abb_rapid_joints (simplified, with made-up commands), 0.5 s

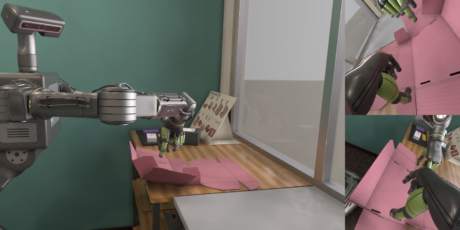R joints 93 34 -97 80 128 -66 -42, 480 -73 127, -26 1 -97, 10 99 -2, 49, tips 17 3 125, 15 91 125, 7 43 74, -10 40 66, -22 39 59. L joints 64 34 -61 74 98 -65 -46, 558 107 63, -1 -14 -99, -27 95 -13, 26, tips 17 -17 118, 16 -73 109, 6 -44 74, -10 -40 66, -21 -39 59. Torso joints 351. Base. Camera 303 -1100 444, 20 96 -17, 98 -20 2
T_ROB_R: MoveAbsJ [93.0,33.7,-97.4,80.2,128.4,-65.8,-42.1], v10, fine, tool0;
T_ROB_R: g_MoveTo 48.7;
T_ROB_R: Set_thumb [16.5,3.4,124.7];
T_ROB_R: Set_index [14.9,90.7,125.2];
T_ROB_R: Set_middle [6.6,43.4,73.7];
T_ROB_R: Set_ring [-10.0,40.1,65.9];
T_ROB_R: Set_little [-21.6,38.8,59.3];
T_ROB_L: MoveAbsJ [64.3,34.0,-61.3,74.2,98.2,-64.9,-45.5], v10, fine, tool0;
T_ROB_L: g_MoveTo 26.0;
T_ROB_L: Set_thumb [16.8,-17.5,118.4];
T_ROB_L: Set_index [16.3,-73.2,108.7];
T_ROB_L: Set_middle [6.4,-43.7,73.8];
T_ROB_L: Set_ring [-9.7,-39.8,65.7];
T_ROB_L: Set_little [-21.4,-38.6,59.2];
Set_torso [350.5];
Set_base [0.0,0.0,0.0];

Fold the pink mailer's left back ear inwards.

T_ROB_R: MoveAbsJ [84.8,21.9,-98.5,68.0,128.4,-63.6,-47.6], v200, fine, tool0;
T_ROB_R: g_MoveTo 48.9;
T_ROB_R: Set_thumb [14.5,2.5,124.6];
T_ROB_R: Set_index [15.0,90.0,124.4];
T_ROB_R: Set_ring [-10.0,40.2,65.6];
T_ROB_R: Set_little [-21.2,39.4,58.8];
T_ROB_L: MoveAbsJ [61.9,34.9,-55.4,61.5,100.5,-58.9,-54.9], v200, fine, tool0;
T_ROB_L: g_MoveTo 28.0;
T_ROB_L: Set_thumb [16.3,-15.6,109.7];
T_ROB_L: Set_index [16.3,-76.0,107.2];
T_ROB_L: Set_middle [6.3,-43.4,74.2];
T_ROB_L: Set_ring [-10.2,-40.2,66.0];
T_ROB_L: Set_little [-20.9,-39.0,59.5];
Set_torso [347.5];
Set_base [0.0,0.1,0.0];
